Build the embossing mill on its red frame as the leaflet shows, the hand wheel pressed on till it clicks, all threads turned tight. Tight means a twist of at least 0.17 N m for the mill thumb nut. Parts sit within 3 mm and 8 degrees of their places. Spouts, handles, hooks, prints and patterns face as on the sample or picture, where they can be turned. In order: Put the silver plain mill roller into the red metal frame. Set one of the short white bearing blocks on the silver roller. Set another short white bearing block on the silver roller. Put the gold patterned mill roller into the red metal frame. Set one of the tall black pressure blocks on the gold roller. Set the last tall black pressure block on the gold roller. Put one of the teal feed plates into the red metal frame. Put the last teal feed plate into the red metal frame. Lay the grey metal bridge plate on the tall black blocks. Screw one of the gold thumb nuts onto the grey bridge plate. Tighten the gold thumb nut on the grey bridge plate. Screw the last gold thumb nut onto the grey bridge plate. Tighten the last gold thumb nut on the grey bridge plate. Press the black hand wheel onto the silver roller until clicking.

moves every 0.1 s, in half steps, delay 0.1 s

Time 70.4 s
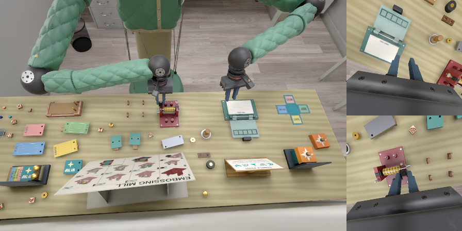C565 R491704364500597475400499496017e366663370 L575694364509595471403501475025e666640462

R501502490
R500502494
R500504500
R498506502
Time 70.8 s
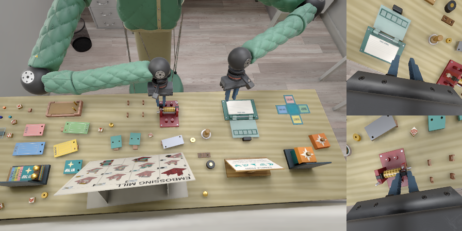C565 R492706362501597475400500496017e366664370 L575694364509595471403501475025e666640462

R498508502
R498508502
R498506504
R498506502
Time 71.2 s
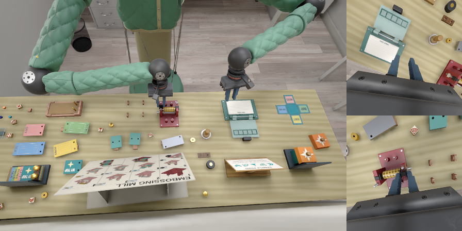C565 R492708362501597475400500496017e366665370 L575694364509595471403501475025e666640462

R498508502
R498508502
R498508502
R498506502
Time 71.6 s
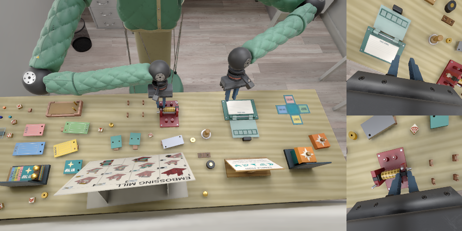C565 R492710362501597475400500496017e366666371 L575694364509595471403501475025e666640462

R498506502
R500508502
R500508502
R498504502
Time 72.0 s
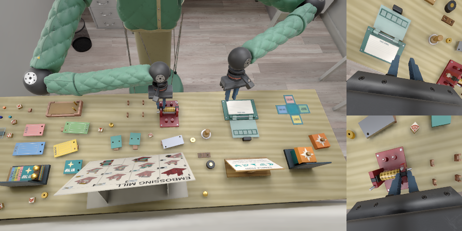C565 R492712362501597475400500496017e366667371 L575694364509595471403501475025e666640462

hold
hold
hold
hold
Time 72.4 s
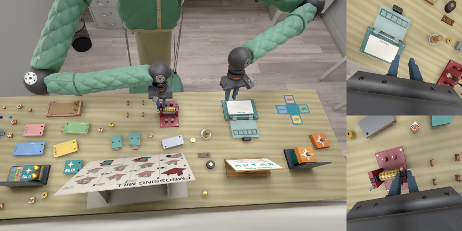C565 R492712362501597475400500496017e366667371 L575694364509595471403501475025e666640462

hold
R498498500502500500510
R498498502502500500508
R500498502
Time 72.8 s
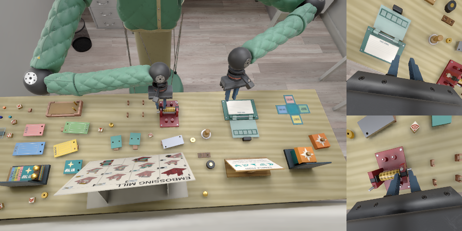C565 R492713362501597476400500496027e366667371 L575694364509595471403501475025e666640462

hold
hold
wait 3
R496498502
hold
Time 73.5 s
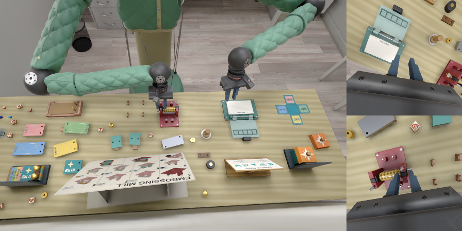C565 R492713362501597476400500496025e366667371 L575694364509595471403501475025e666640462

hold
hold
R498474502
R494450498
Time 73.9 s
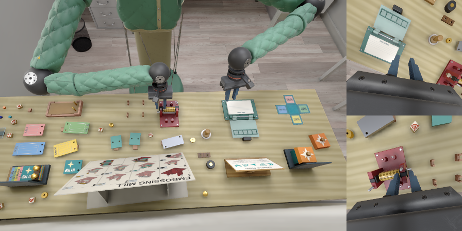C565 R492712362501597476400500496025e366667372 L575694364509595471403501475025e666640462

R479430482498502500500
R461424463496502500500e466450496
R437452435494504500500
R420500420494506500500
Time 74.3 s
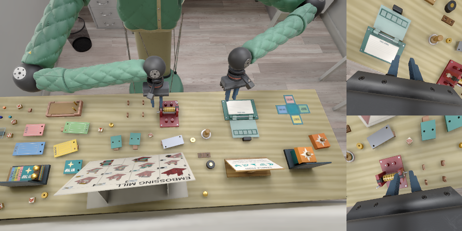C565 R487699357501597474400500497025e362659370 L575694364509595471403501475025e666640462

R412530409494506500500
R416544412494506500500
R422550418494506500500
R431550427494504500500e458506529
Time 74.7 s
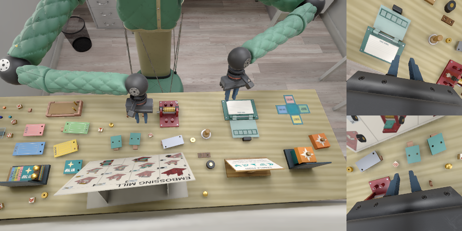C565 R468705336500595470400500502025e346657378 L575694364509595471403501475025e666639462

R453548450e477508518
R480542476
R492526493498502500500
hold
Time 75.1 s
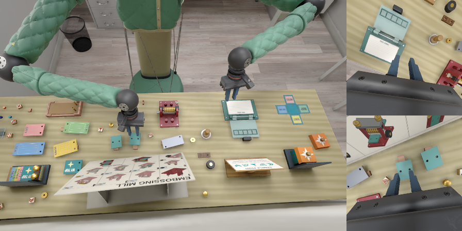C565 R460716327500595468400501503025e340659382 L575694364509595471403501475025e666639463

hold
hold
R500504500500500500540
R498512498
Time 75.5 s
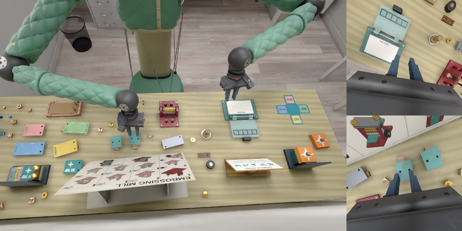C565 R460716327499595468400501504025e340660383 L575694364509595471403501475025e666639463

R498522496500498502500
R498528496
R498532496
R498532496
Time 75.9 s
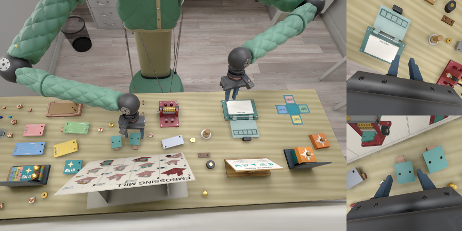C565 R460722326499595468400500503065e341662383 L575694364509595471403501475025e666639463

R498524498
R496516498
R498506500
hold
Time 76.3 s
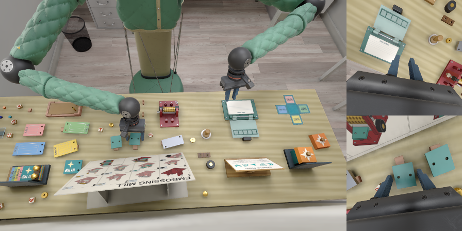C565 R460727325499595468400500503065e341664384 L575694364509595471403501475025e666639463

hold
hold
R498496502498500500474
hold
R498498502
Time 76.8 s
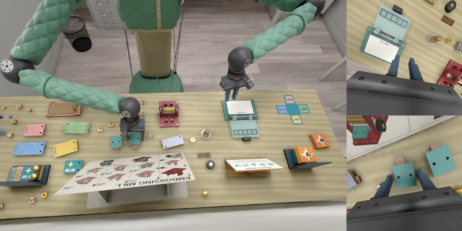C565 R460727325499595467400500503065e341665384 L575694364509595471403501475025e666639463

hold
hold
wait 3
R498480502
R502458506e505482488
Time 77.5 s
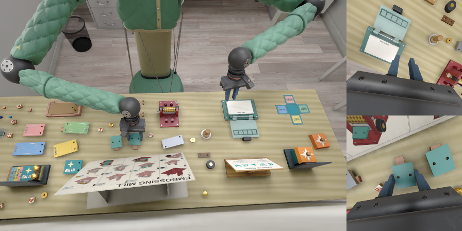C565 R460727325499594467400500503051e341665384 L575694364509595471403501475025e666639463

R517438521e509476483
R531426540502498500500e520478477
R546418555e530480472
R555420566500498500500
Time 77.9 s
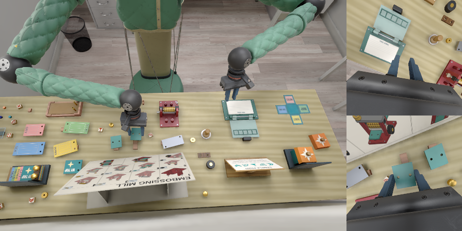C565 R463715329499595467400500502051e342660381 L575694364509595471403501475025e666639463

R561424573500498500500
R563436577502496500500
R566454583
R574472590500496500500e575510465
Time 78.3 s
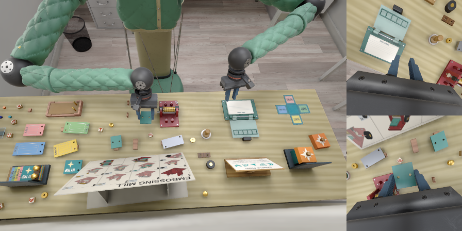C565 R477700344500595468400500500051e352657374 L575694364509595471403501475025e666639463

R576502590500496500500e580522470
R572524585e582536478
R562542579502498498500e573546489
R555550570500496498500
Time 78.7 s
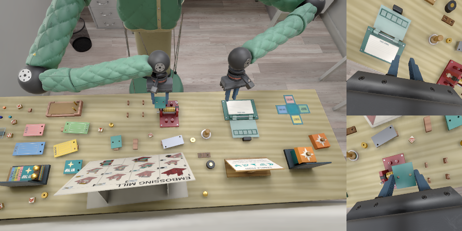C565 R493699363500595468400499498051e369661368 L575694364509595471403501475025e666639462

R533552544
R515550521
R501546508
R498536504
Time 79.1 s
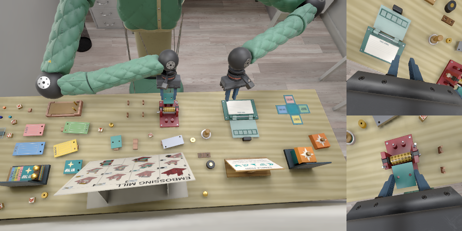C565 R501711373501595468400500496051e378670368 L575694364509595471403501475025e666640462

R498520502
hold
hold
hold
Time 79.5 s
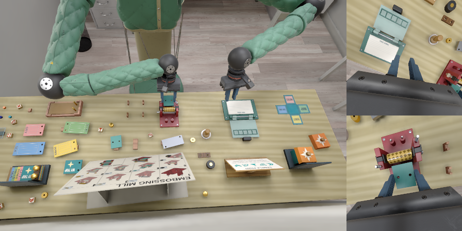C565 R501716373501595468400500496051e377673370 L575694364509595471403501475025e666640462

hold
R498502500
R498506498500498500500
R498508498
R500508500
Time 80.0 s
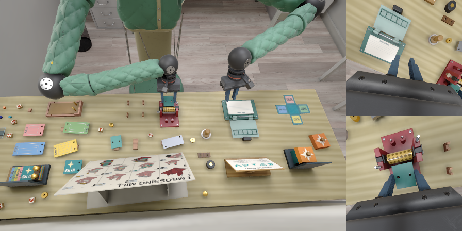C565 R501717373501595468400500496051e377673370 L575694364509595471403501475025e666640462

R500508502
R498506502
R498506502
R498508502
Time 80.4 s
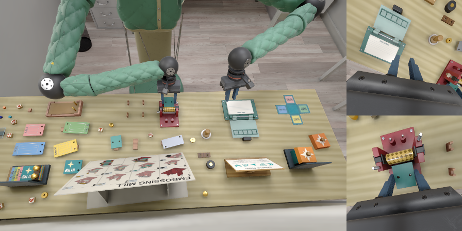C565 R502719373501595468400500496051e377674370 L575694364509595471403501475025e666640462

R498508502
hold
hold
R498500502500500500510
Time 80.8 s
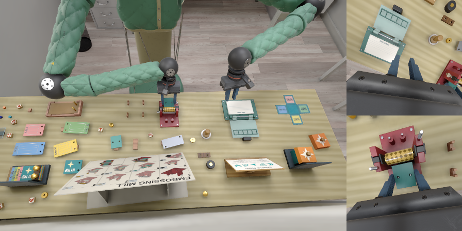C565 R502721373501595468400500496051e377674371 L575694364509595471403501475025e666640462

R498500502500500500508
hold
hold
hold
hold
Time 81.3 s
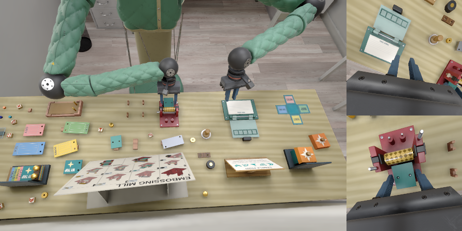C565 R502721373501595468400500496059e377675371 L575694364509595471403501475025e666640462

R498476504500500500507
R489454507
R461438517e468466494
R428436521500498500500
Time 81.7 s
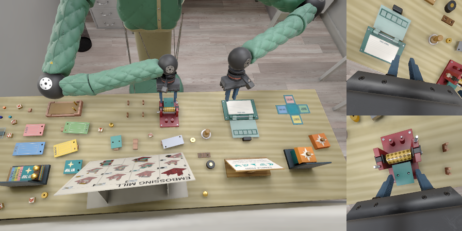C565 R501716373501595468400500495059e376673370 L575694364509595471403501475025e666640462

R402448501500496500500
R387466476500494500500
R385480452500494500500
R390490436500494500500e380454553
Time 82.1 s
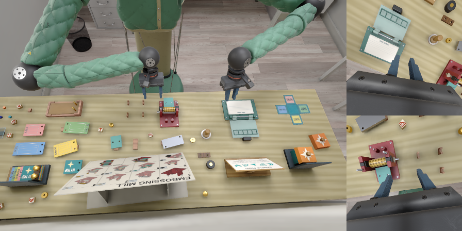C565 R478705371503595468400500492066e356664375 L575694364509595471403501475025e666640462

R399496428500496500500e396456553
R401496423500496500500e406460555
R404500419500494500500e416466556
R406502415500494500500e430470551
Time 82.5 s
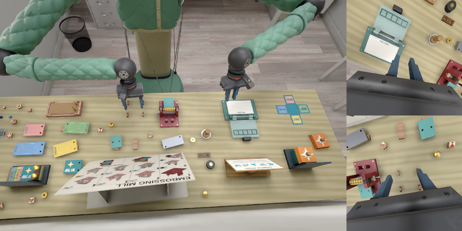C565 R457705355504595468401500488066e332654387 L575694364509595471403501475025e666639463

R417510408500496500500e451480539
R429514401498496500500e470486524
R449522396498496500500e494496506
R469530399e513506489
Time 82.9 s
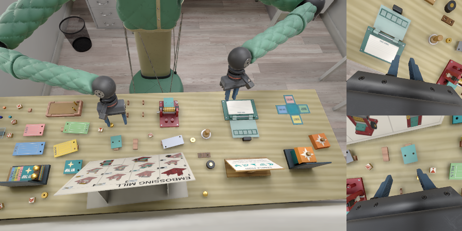C565 R440708334505595468401500484066e320649396 L575694364509595471403501475025e666639463

R487536433
R496536470
R499522492
hold
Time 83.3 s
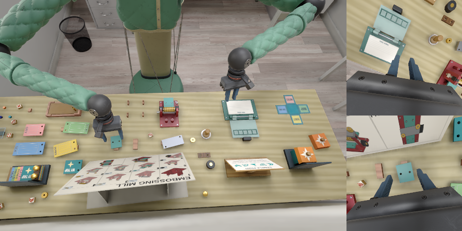C565 R437716321505595468401500484066e321651395 L575694364509595471403501475025e666639463

hold
hold
hold
hold
hold
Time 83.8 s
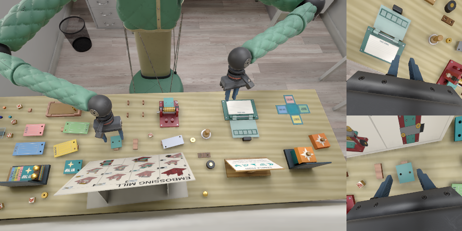C565 R437716321505595468401500484066e322651395 L575694364509595471403501475025e666639463

R500498502
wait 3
R498504500500498500500
R498512498
R498522498
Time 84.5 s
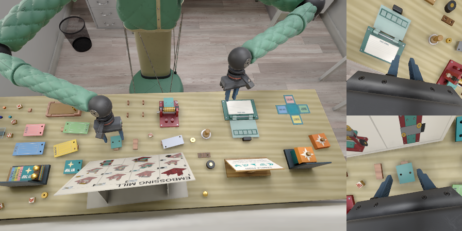C565 R437717321506595468401500483066e322652395 L575694364509595471403501475025e666639463

R498528496
R496532496498500500500
R498530496
R500524498
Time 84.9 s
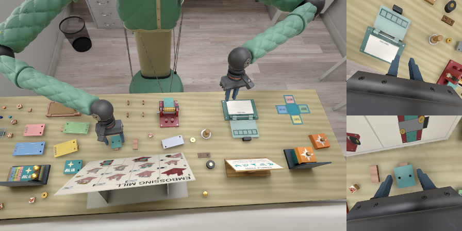C565 R437724320505595468401500483066e323654395 L575694364509595471403501475025e666639463

R500514498
R498504500
hold
hold
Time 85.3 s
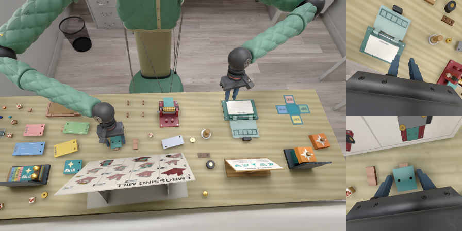C565 R437727319506594468401500483066e323657395 L575694364509595471403501475025e666639463

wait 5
R498496502500500500474
hold
hold
R498498502
hold
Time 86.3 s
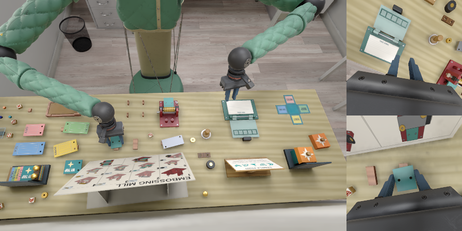C565 R437727319505594468401500483051e323656395 L575694364509595471403501475025e666639463

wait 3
R498478502e505486490
R506458504e505482488
R535446515e522490476
R568450529500502500500e541500461
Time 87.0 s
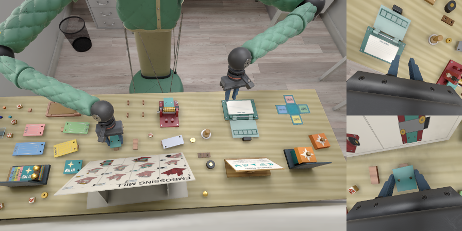C565 R438723319505594467401500483051e323654394 L575694364509595471403501475025e666639463

R592452537500504500500e560504448
R605456542e572510443
R607460546500502500500e580510442
R607460546500504500500e586510442
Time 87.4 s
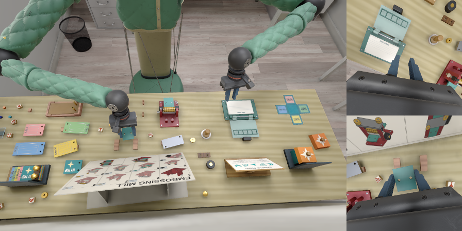C565 R453714325505594467401500485051e334654385 L575694364509595471403501475025e666639463

R607460544e590508444
R607462546500504498500e596508447
R609464546500504498500
R603472546500506500500
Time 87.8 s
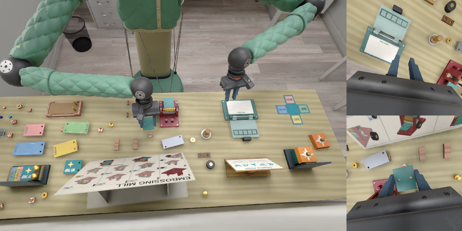C565 R481705336504594467401500488051e353655373 L575694364509595471403501475025e666639462

R591496543500508500500
R569526537500512500500
R538544525
R511552511500504498500
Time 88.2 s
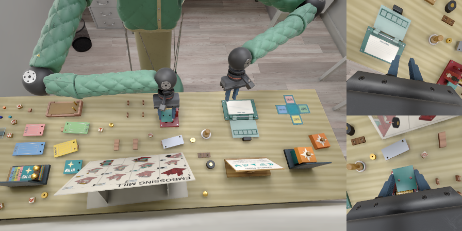C565 R501704345502595467400500494051e374660366 L575694364509595471403501475025e666640462

R496548504e503522508
R496540502
R498520502
R500504502
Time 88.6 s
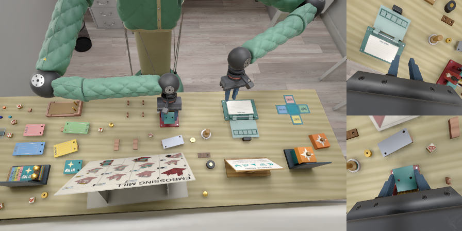C565 R502715346502595468400501496051e375665367 L575694364509595471403501475025e666639462

hold
hold
hold
R498502504500500502500
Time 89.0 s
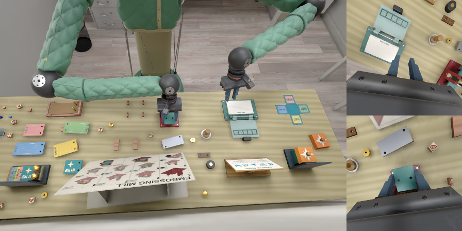C565 R502716346502595468400501496051e375665367 L575694364509595471403501475025e666639462

R498506504
R500508504
R498508504
R498508504
